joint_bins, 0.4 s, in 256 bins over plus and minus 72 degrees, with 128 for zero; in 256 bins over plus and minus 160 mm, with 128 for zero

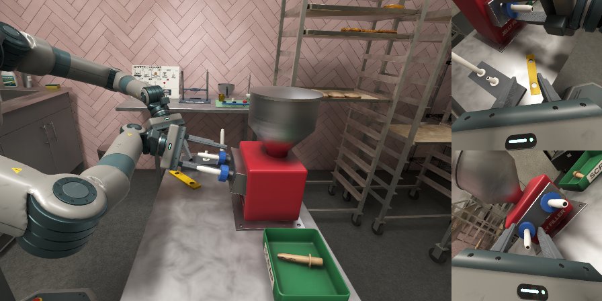R joints 59 2 -90 96 -18 -94 -31, 700 114 127, 97 0 -23, -20 -50 -84, 60. L joints 45 66 -61 122 -115 48 4, 567 247 60, 42 -48 -77, -76 -65 0, 56. Torso joints 780. Base. Camera 662 -536 440, 7 91 -40, 100 -6 4

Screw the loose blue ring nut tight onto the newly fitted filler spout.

150 124 101 128 151 124 65 120 128 128 128 128 128 128 128 111 127 128 128 128
